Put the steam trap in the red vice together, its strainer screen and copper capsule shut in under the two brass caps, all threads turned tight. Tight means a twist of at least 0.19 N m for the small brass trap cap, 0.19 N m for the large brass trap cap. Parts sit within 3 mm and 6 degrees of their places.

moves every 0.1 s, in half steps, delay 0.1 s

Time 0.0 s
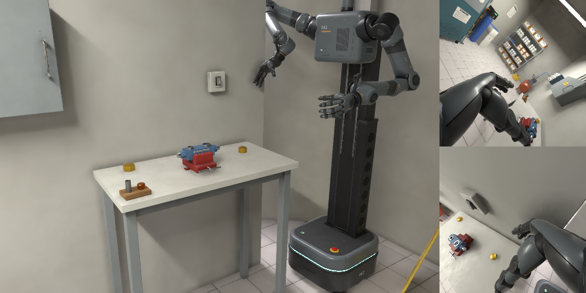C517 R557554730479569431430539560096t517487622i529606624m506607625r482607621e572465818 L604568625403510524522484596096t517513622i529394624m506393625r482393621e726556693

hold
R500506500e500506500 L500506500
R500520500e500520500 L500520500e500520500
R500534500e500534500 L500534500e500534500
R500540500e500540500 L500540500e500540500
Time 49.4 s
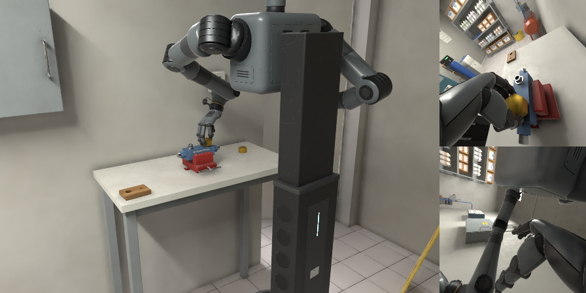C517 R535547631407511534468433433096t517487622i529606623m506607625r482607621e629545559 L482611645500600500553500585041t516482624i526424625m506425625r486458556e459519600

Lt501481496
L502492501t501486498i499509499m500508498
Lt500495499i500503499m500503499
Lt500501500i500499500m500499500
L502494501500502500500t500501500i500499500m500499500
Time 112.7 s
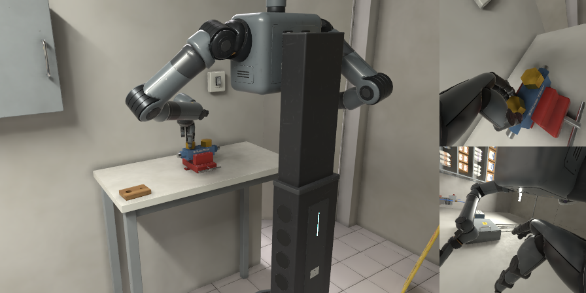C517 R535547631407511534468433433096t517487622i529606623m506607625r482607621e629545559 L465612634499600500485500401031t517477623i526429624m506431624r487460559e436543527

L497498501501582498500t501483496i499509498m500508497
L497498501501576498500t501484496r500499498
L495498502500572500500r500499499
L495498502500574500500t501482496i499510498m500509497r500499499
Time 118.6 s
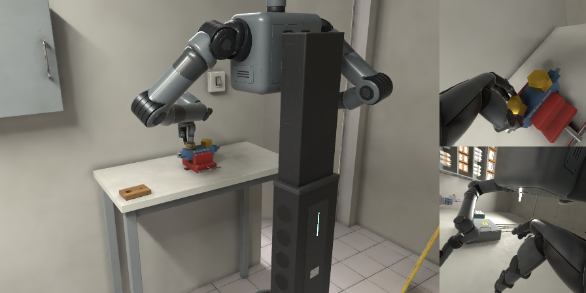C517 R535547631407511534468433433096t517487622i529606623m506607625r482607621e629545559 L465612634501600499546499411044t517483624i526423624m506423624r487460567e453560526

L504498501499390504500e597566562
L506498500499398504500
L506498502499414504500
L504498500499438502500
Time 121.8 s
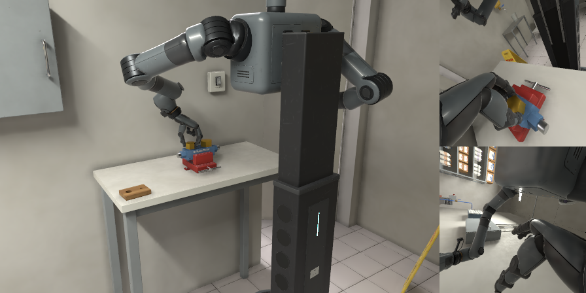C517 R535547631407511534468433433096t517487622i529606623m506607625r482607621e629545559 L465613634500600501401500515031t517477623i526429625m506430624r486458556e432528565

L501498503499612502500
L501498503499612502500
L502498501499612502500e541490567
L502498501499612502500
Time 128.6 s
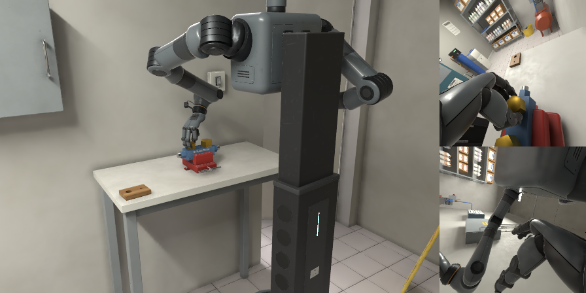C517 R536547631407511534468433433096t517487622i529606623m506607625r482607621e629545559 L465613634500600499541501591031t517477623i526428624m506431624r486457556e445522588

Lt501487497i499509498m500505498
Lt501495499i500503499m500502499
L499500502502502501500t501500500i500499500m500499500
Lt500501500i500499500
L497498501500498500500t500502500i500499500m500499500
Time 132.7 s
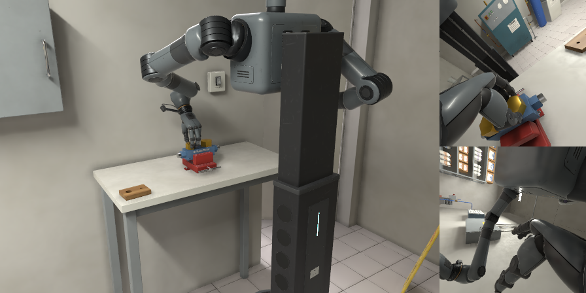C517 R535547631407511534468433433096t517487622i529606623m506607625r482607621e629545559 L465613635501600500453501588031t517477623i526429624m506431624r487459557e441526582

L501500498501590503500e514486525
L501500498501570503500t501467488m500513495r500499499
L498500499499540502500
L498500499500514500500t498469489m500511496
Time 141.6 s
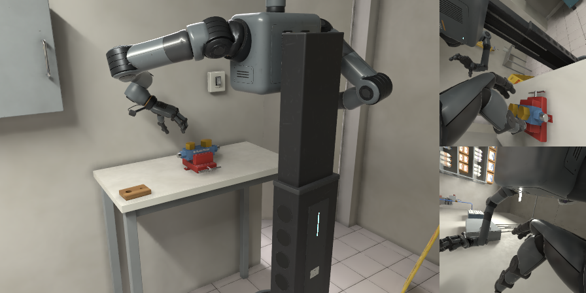C517 R535547631406511534468433433096t517487622i529606623m506607625r482607621e629545559 L448592620531587538407520530062t517492624i527414625m506414624r487460566e425518533

L485492490
hold
L500500500
hold
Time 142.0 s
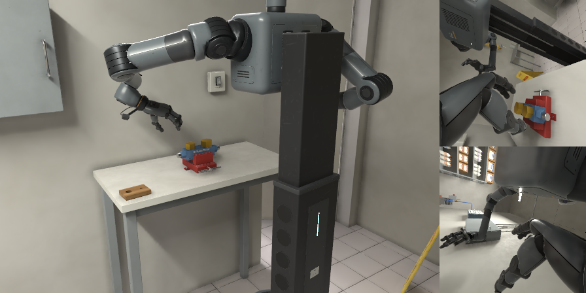C517 R536547631407511534468433433096t517487622i529606623m506607625r482607621e629545559 L445590618533584543407523528062t517492624i527414625m506414624r487460566e425518530

hold
hold
L500500500
hold
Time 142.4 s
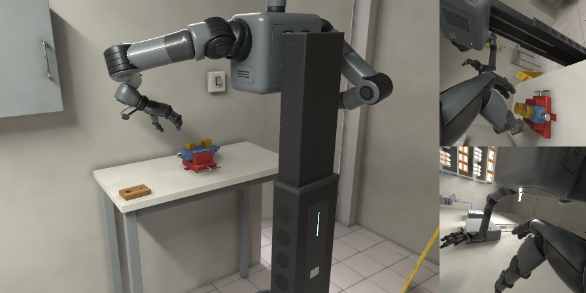C517 R536547631407511534468433433096t517487622i529606623m506607625r482607621e629545559 L446590618533584543407523528062t517492624i527414625m506414624r487460566e425517530

hold
hold
hold
hold
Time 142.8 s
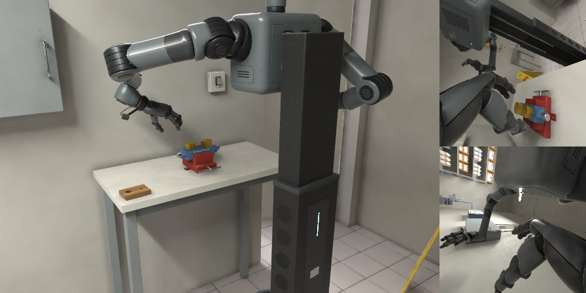C517 R535547631407511534468433433096t517487622i529606623m506607625r482607621e629545559 L446590618533584543407523528062t517492624i527414625m506414624r487460566e425517531

hold
hold
hold
hold
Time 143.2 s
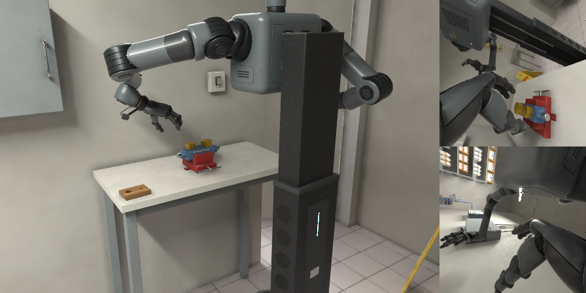C517 R536547631407511534468433433096t517487622i529606623m506607625r482607621e629545559 L446590618533584543407523528062t517492624i527414625m506414624r487460566e425517531

done
